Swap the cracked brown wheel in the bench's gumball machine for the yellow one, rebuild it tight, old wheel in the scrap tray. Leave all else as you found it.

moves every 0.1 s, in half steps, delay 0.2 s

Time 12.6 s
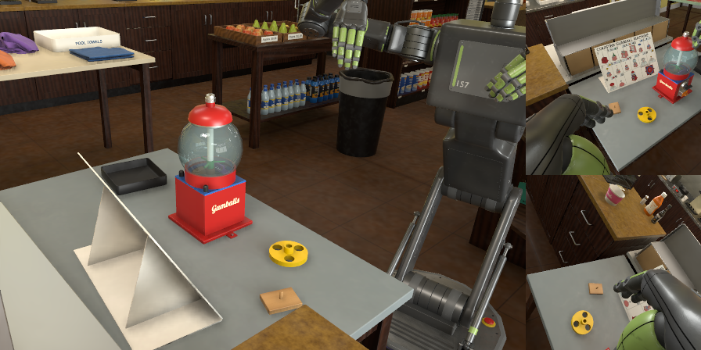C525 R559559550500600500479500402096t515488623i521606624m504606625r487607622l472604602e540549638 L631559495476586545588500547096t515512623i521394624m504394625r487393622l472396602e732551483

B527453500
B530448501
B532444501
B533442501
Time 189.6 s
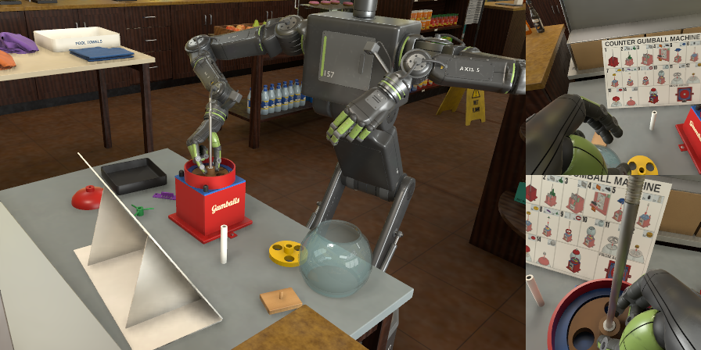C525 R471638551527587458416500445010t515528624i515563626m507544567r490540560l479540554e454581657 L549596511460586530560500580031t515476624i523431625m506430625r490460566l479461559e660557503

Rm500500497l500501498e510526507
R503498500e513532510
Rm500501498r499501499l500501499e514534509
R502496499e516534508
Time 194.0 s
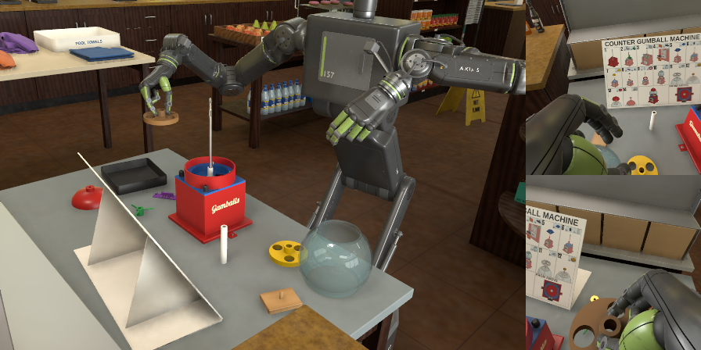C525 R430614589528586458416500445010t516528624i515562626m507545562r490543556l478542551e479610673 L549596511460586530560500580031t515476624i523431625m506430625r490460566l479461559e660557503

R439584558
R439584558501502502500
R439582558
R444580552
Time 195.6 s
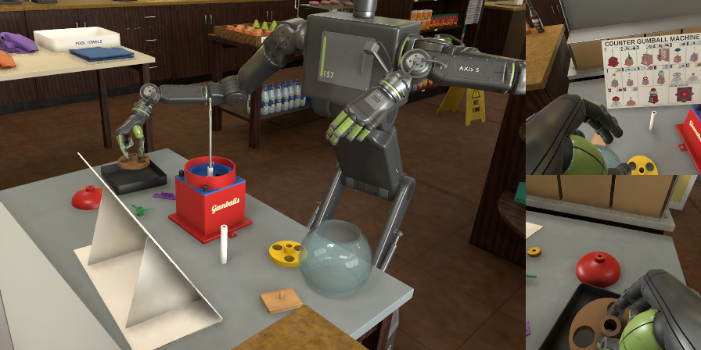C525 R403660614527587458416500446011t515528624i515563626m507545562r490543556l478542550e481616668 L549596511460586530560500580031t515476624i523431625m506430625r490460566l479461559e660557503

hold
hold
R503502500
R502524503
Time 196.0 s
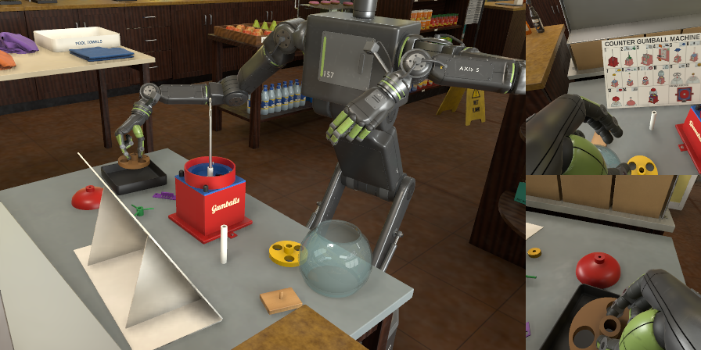C525 R403660614527587458416500446011t515527624i516562626m507545562r490543556l478542550e481616668 L549596511460586530560500580031t515476624i523431625m506430625r490460566l479461559e660557503

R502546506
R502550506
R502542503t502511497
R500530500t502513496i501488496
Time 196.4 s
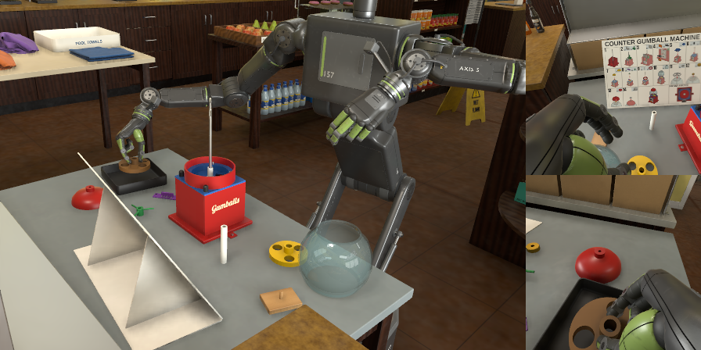C525 R403663614527587458416500445011t515527624i516562626m507545562r490543556l478542550e481617666 L549596511460586530560500580031t515476624i523431625m506430625r490460566l479461559e660557503

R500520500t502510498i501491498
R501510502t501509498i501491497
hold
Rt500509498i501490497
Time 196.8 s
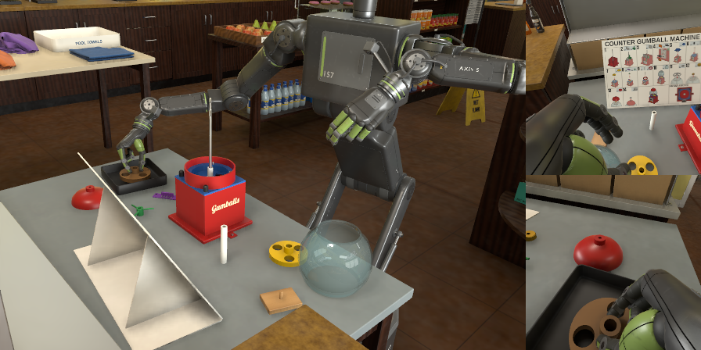C525 R403673615528586458416500445011t516528624i515563626m507545562r490543556l478542550e481619663 L549596511460586530560500580031t515476624i523431625m506430625r490460566l479461559e660557503

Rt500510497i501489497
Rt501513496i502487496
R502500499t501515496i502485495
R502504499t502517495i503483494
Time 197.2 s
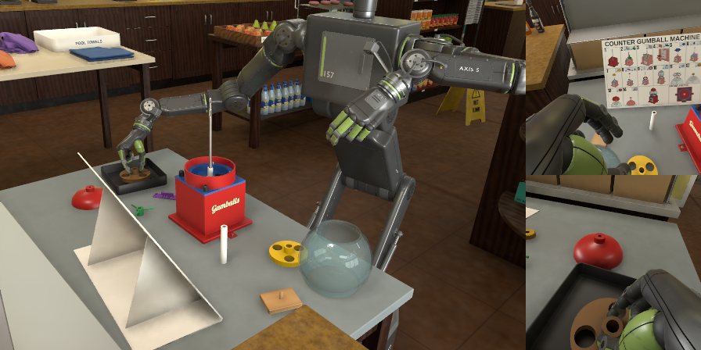C525 R403673615527586458416500445010t516529624i515562625m507545562r490543556l478542550e481619663 L549596511460586530560500580031t515476624i523431625m506430625r490460566l479461559e660557503

Rt501518494i503481493
R501498502t502519494i504480493
hold
hold
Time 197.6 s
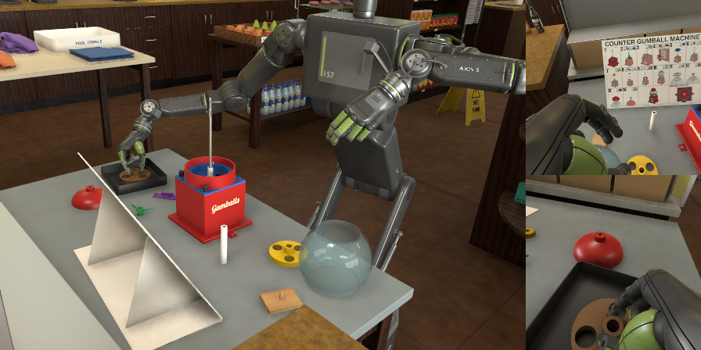C525 R404674614527586458416500445008t516530624i515561625m507545562r490543556l478542550e481619663 L549596511460586530560500580031t515476624i523431625m506430625r490460566l479461559e660557503

R501500502
R501504502
R502502499
hold
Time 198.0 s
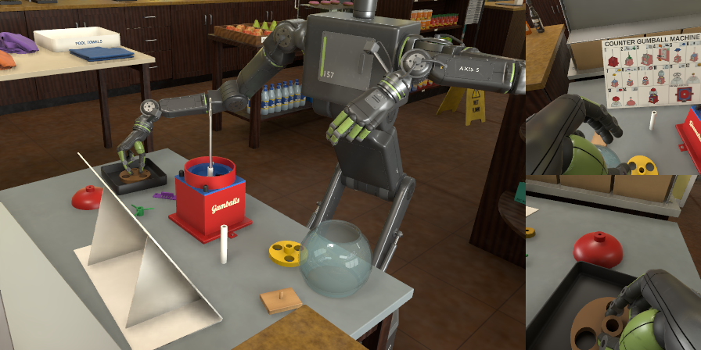C525 R403674615527586458416500445008t516530624i518561626m507545562r490543556l478542550e481619663 L549596511460586530560500580031t515476624i523431625m506430625r490460566l479461559e660557503

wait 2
Rt501510498i500490497
R503498500t499500500i500499500
Rt500498500i500502500
R501498502t500496500i500504500
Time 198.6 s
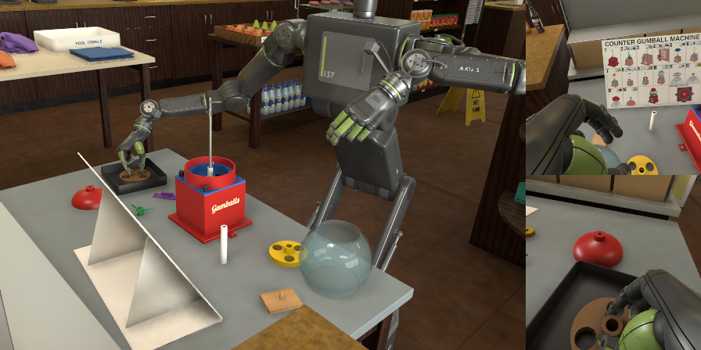C525 R403675615527586458416500445008t516530624i518561626m507545562r490543555l478542550e481619662 L549596511460586530560500580031t515476624i523431625m506430625r490460566l479461559e660557503

R500498500t500490500i500512499m500499503r500499502l500499501
Rt499487500i499513499m500499507r500496504l500499503
Rt498487500i498509500m500498507r500499505l501498506
Rt498490500i498503500m499499507r500499504l501499504
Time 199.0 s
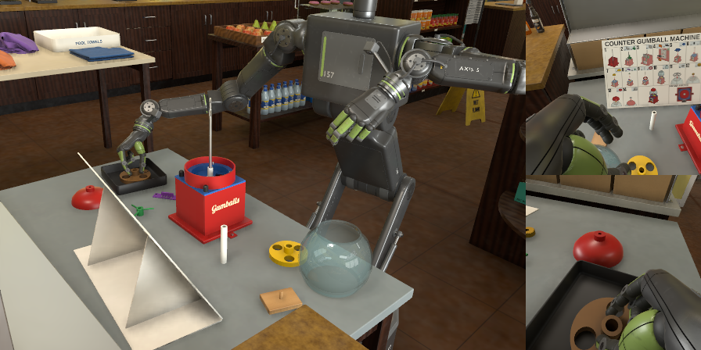C525 R404675615528586458416500445013t517527624i518565626m507545562r490543556l478542550e481619663 L549596511460586530560500580031t515476624i523431625m506430625r490460566l479461559e660557503

Rt498494500i498499500m499500505r500500506
Rl500500502
Rt498499500m500501502r500500504
R503500500t499500500r500500502
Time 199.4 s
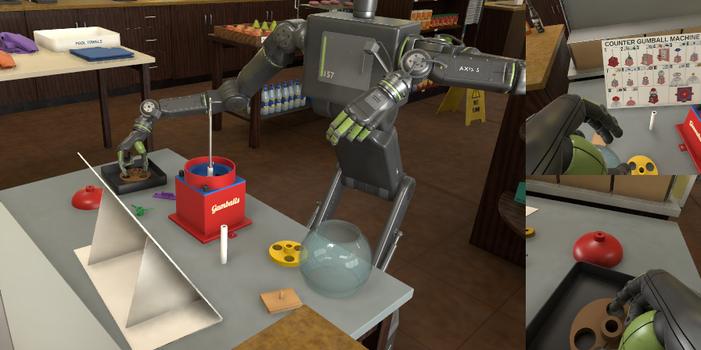C525 R403674615527586458416500445031t516514624i516575626m506543571r490541561l478540555e481619663 L549596511460586530560500580031t515476624i523431625m506430625r490460566l479461559e660557503

Rt498501500l500500502
Rt498502500m500500501
Rt498503500
Rt498503500l501500501
R498486507t498504500
R489462518
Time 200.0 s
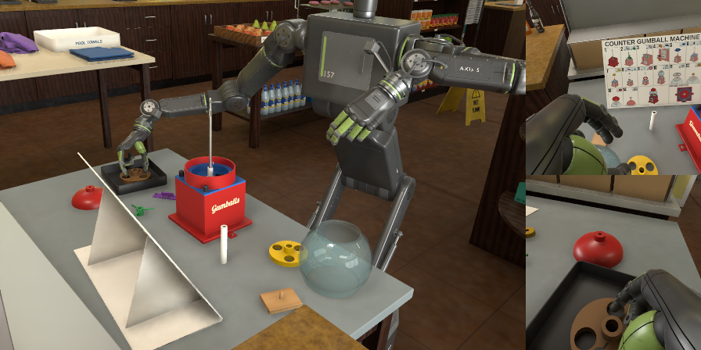C525 R404674615528586458416500445031t515513624i515575625m506543574r490540566l478540559e481619663 L549596511460586530560500580031t515476624i523431625m506430625r490460566l479461559e660557503

R488436511t501504500
R498418487500498500500
R510412457500496500500
R520410433500494500500
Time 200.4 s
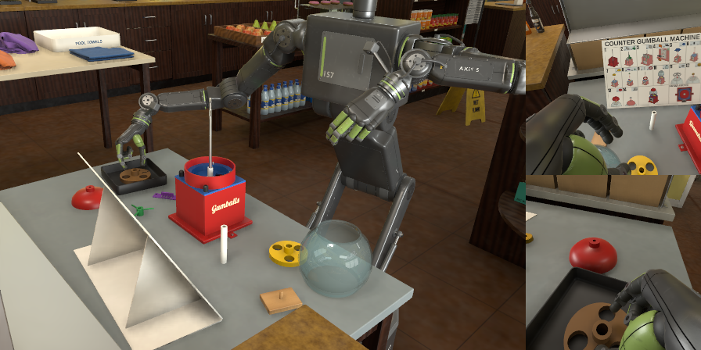C525 R402667617527586458416500446027t513517624i515575625m506543574r490540566l479540559e480617666 L549596511460586530560500580031t515476624i523431625m506430625r490460566l479461559e660557503

R526414421
R526414418498496501500
R527414420497494500500
R526414421499494498500
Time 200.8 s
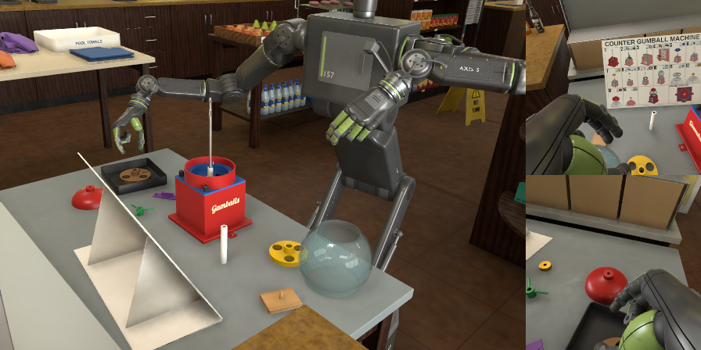C525 R404651607528587459418500443025t515519624i515575625m506543574r490540566l479540559e479614667 L549596511460586530560500580031t515476624i523431625m506430625r490460566l479461559e660557503

R526414421
R526414421500496500500
R530418420498494501500
R537424420497494500500
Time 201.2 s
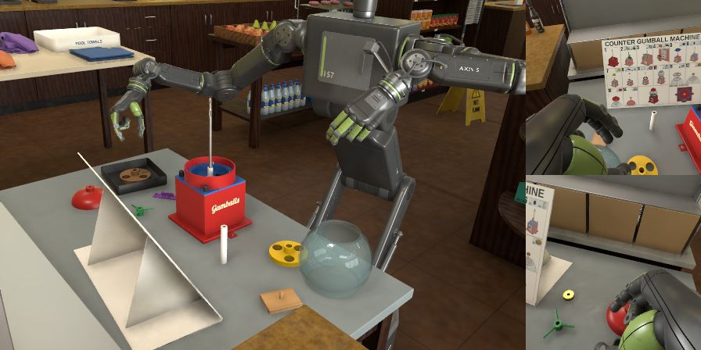C525 R410630587530587460420500440025t515519624i515575625m506543574r490540566l479540559e472611663 L549596511460586530560500580031t515476624i523431625m506430625r490460566l479461559e660557503

R548434417499496498500
R556442415500496500500
R566454415500494500500
R575466416497494500500
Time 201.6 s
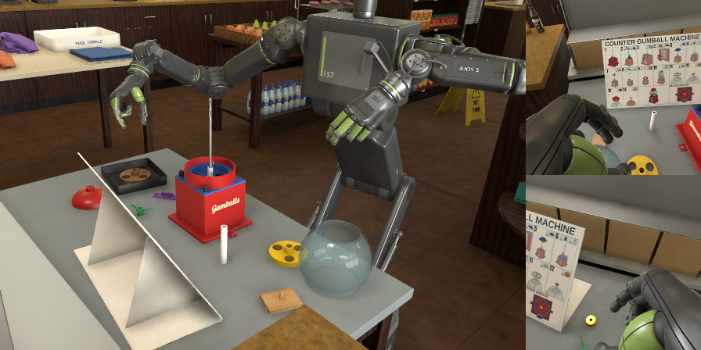C525 R417614569531587461422500437025t515519624i515575625m506543574r490540566l479540559e465606654 L549596511460586530560500580031t515476624i523431625m506430625r490460566l479461559e660557503

R583478420497496500500
R588488424500496500500
R591494424500494500500
R594498425499494498500
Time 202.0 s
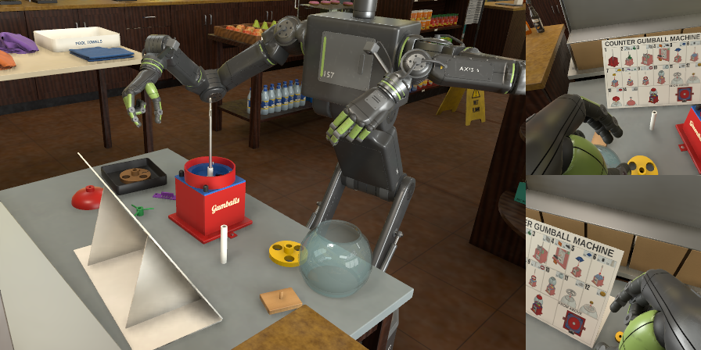C525 R433606550533587462424500434025t515519624i515575625m506543574r490540566l479540559e463607643 L549596511460586530560500580031t515476624i523431625m506430625r490460566l479461559e660557503

R592500426499494498500
R590498427
R590498427498496501500
R592498426498494501500
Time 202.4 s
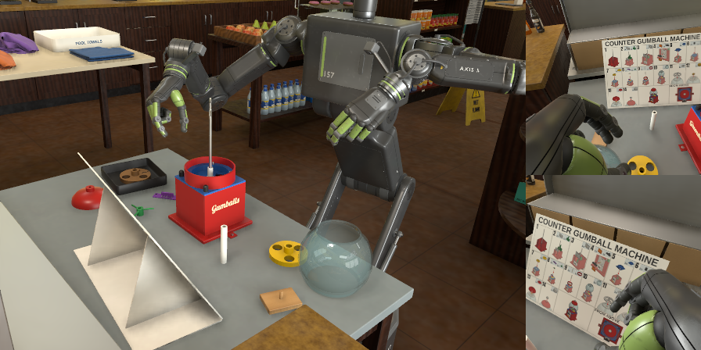C525 R450606535534587464427501432025t515519624i515575625m506543574r490540566l479540559e465610629 L549596511460586530560500580031t515476624i523431625m506430625r490460566l479461559e660557503

R590498427
R590500427500496500500
R592504429500494500500
R592510433499494498500
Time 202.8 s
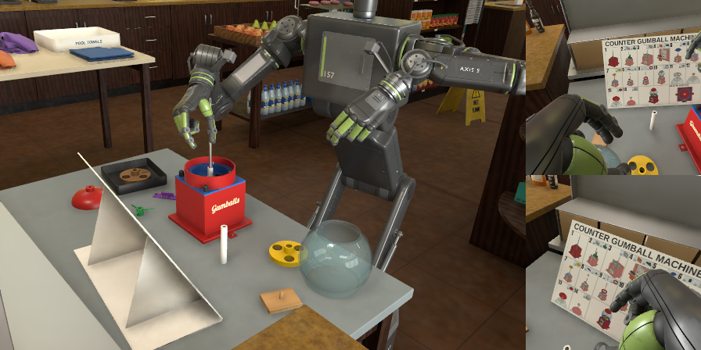C525 R473606517535587465429500429025t515519624i515575625m506543574r490540566l479540559e470612612 L549596511460586530560500580031t515476624i523431625m506430625r490460566l479461559e660557503

R594524445499494498500
R593544460498494501500e535514474
R585568484498494501500e520518503
R572584506499494498500e519532526
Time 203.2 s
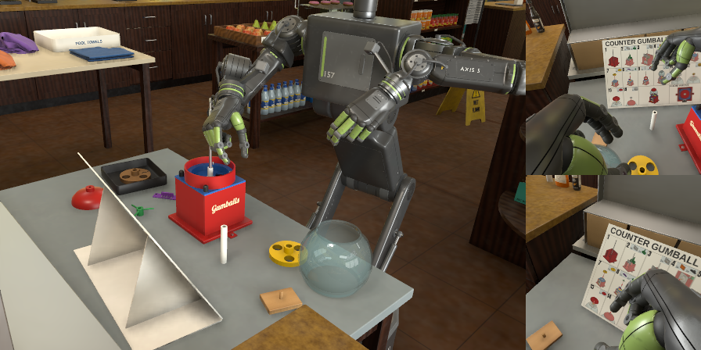C525 R493608502537587467432501426025t515519624i515575625m506543574r490540566l479540559e480613598 L550596511460586530560500580031t515476624i523431625m506430625r490460566l479461559e660557503

R558594527499494498500
R547600540499494498500e539556558
R540600547
R539600548500496500500
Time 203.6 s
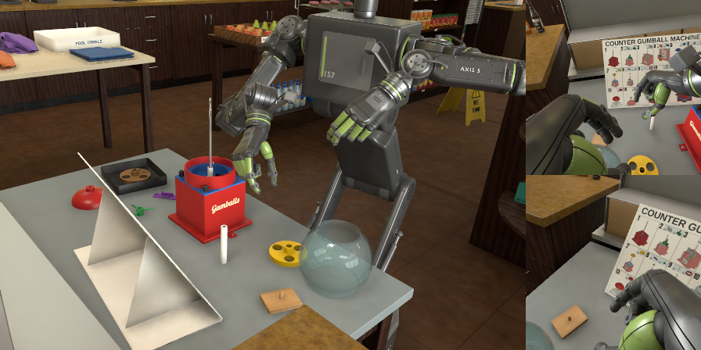C525 R510626501538587468436500424025t515519624i515575625m506543574r490540566l479540559e485620602 L550596511460586530560500580031t515476624i523431625m506430625r490460566l479461559e660557503

R538600547500494500500
R536596545500494500500
R530584540500496500500
R523560530
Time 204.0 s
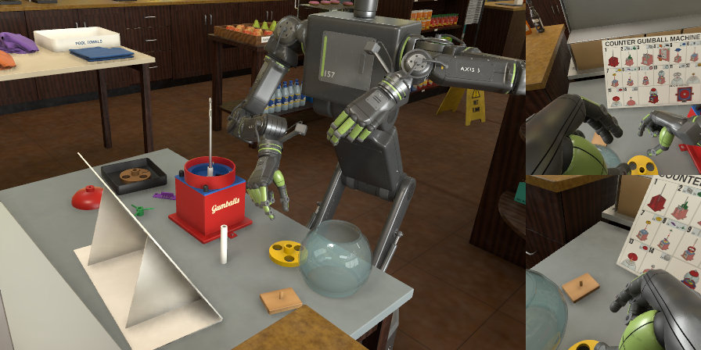C525 R518648511539587469438500421025t515519624i515575625m506543574r490540566l479540559e492630617 L550596511460586530560500580031t515476624i523431625m506430625r490460566l479461559e660557503

R512534519500498500500
R504514509
hold
hold
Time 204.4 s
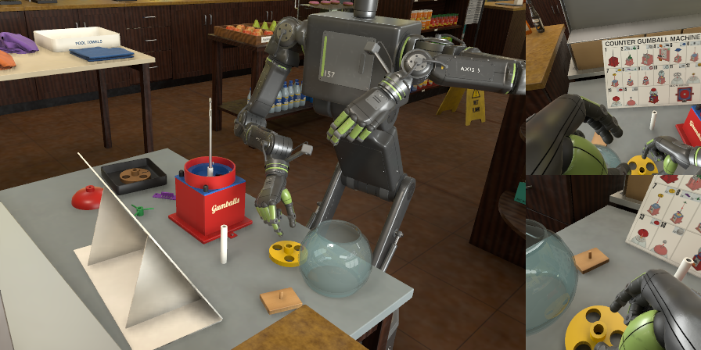C525 R523663517540587470440500420025t515519624i515575625m506543574r490540566l479540559e497633625 L550596511460586530560500580031t515476624i523431625m506430625r490460566l479461559e660557503

hold
hold
R498496501
R497496502
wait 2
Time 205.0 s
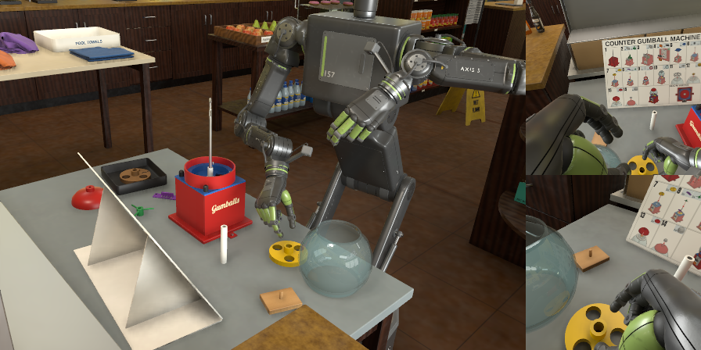C525 R523663517540587470440500420025t515519624i515575625m506543574r490540566l479540559e497634625 L550596511460586530560500580031t515476624i523431625m506430625r490460566l479461559e660557503

hold
R496512495
R494528489e498500491
R500532487499500498500
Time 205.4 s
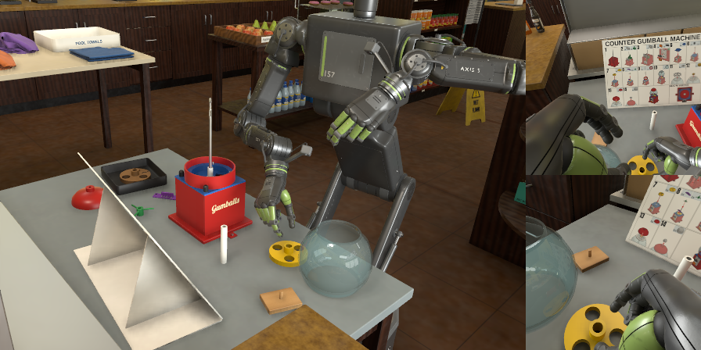C525 R523663517540587470440500420025t515519624i515575625m506543574r490540566l479540559e496633625 L550596511460586530560500580031t515476624i523431625m506430625r490460566l479461559e660557503

R509530488
R516530491
R515526494
R508514497
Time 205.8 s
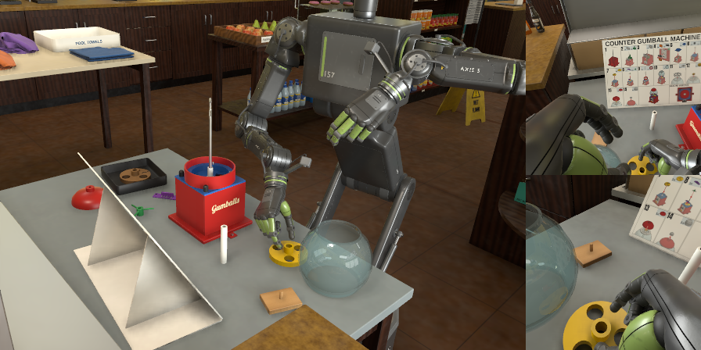C525 R524671514540587470440500420025t515519624i515575625m506543574r490540566l479540559e498634623 L550596511460586530560500580031t515476624i523431625m506430625r490460566l479461559e660557503

hold
hold
hold
hold
Rt500505500i500494500
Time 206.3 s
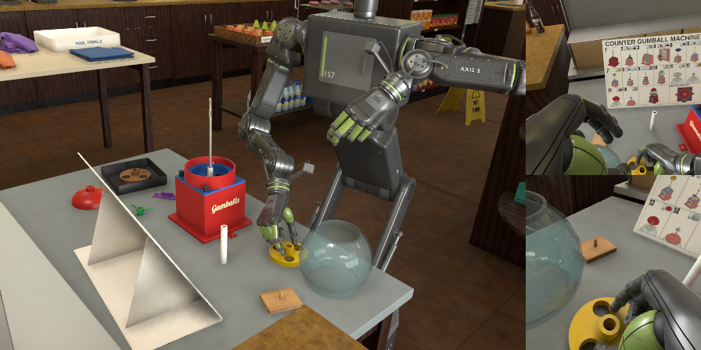C525 R526674513540586470440500420025t515519624i515575625m506543574r490540566l479540559e500635622 L550596511460586530560500580031t515476624i523431625m506430625r490460566l479461559e660557503

Rt500511500i500488500
Rt500511500i500488500
Rt500510500i500489500
Rt501500500i500496500
Rt501505498i501492497m500500499r500500499
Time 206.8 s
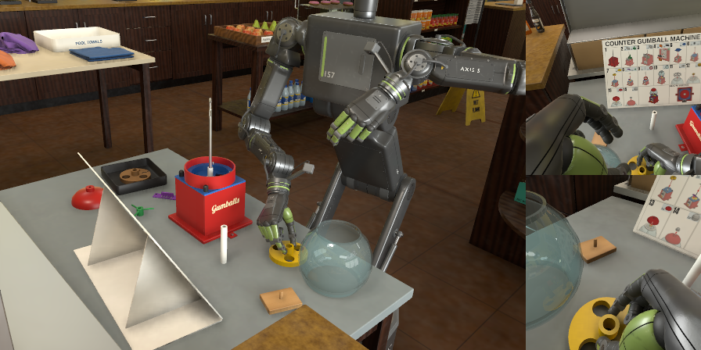C525 R525674513540586470440500420012t515528624i515565626m506543574r490540566l479540559e500635622 L550596511460586530560500580031t515476624i523431625m506430625r490460566l479461559e660557503

Rt501513496i502485495m500500497r500500497l500500498
Rt501520494i503481493
Rt502520494i503483494m500500497r500500497l501500497
Rt502521493i503481493m500500497r500500497
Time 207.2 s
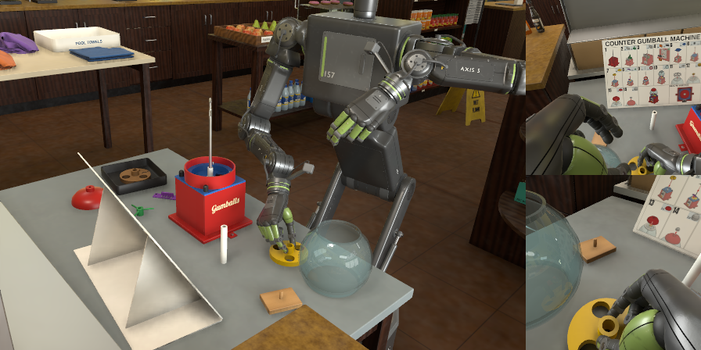C525 R525674513540587470440500420011t515527624i515562625m506543574r490540566l479540559e500635623 L550596511460586530560500580031t515476624i523431625m506430625r490460566l479461559e660557503

Rm500500497r500500497l501501498
Rm500500497r500500497l500500498
hold
Rt502519494m500500497r500500497l500500498
R500496503
R500492503
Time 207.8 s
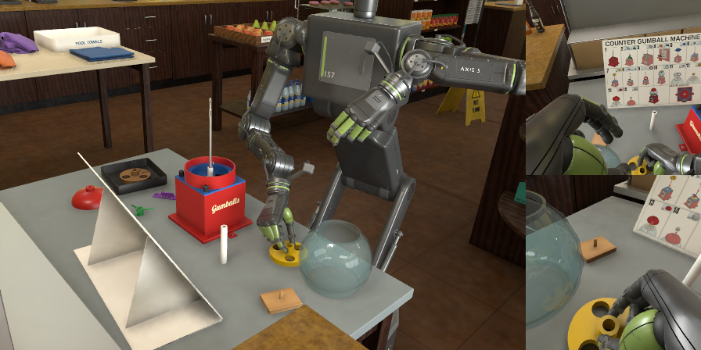C525 R525674513540587470440500420009t515529624i515562625m506544568r490540560l479540554e500635623 L550596511460586530560500580031t515476624i523431625m506430625r490460566l479461559e660557503

R500488503t502520494m500500497r500501498l500501498
R498482501
R500466503
R495446506500496500500m500501499r499502499l500501499
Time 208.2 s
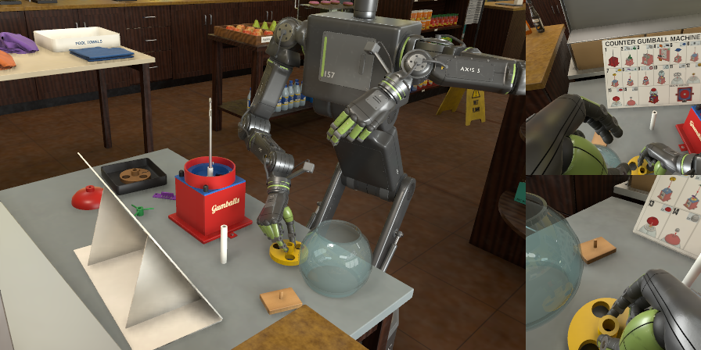C525 R526673513540586470440500420009t515529624i515562625m506544565r490540558l479540553e500635623 L550596511460586530560500580031t515476624i523431625m506430625r490460566l479461559e660557503

R486422521500488500500
R476404535500478500500e426466508
R471394544502470499500
R467390550502468499500
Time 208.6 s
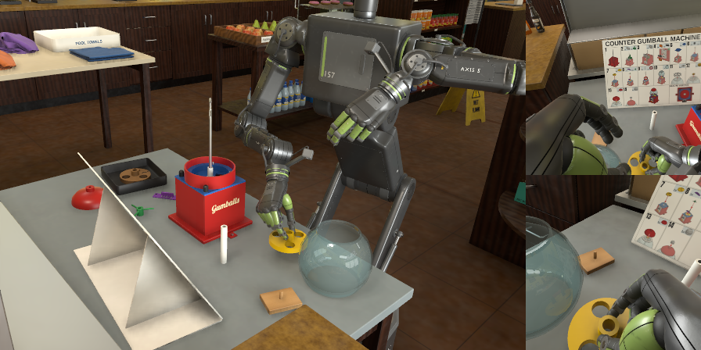C525 R524662515541586471443500418010t515529624i515562625m506545563r490542556l478542551e495633623 L550596511460586530560500580031t515476624i523431625m506430625r490460566l479461559e660557503

R467388550500468500500
R469388548500466500500
R469388548502466499500
R467386550502468499500
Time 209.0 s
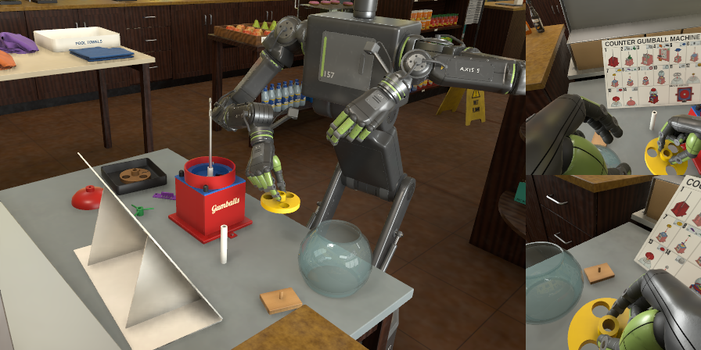C525 R518638525546587481463500407010t515529624i515562625m506545563r490542556l478542551e477622625 L549596511460586530560500580031t515476624i523431625m506430625r490460566l479461559e660557503

R466386548502468499500
R464386545502468499500
R458386537500466497500
R450386523499466498500
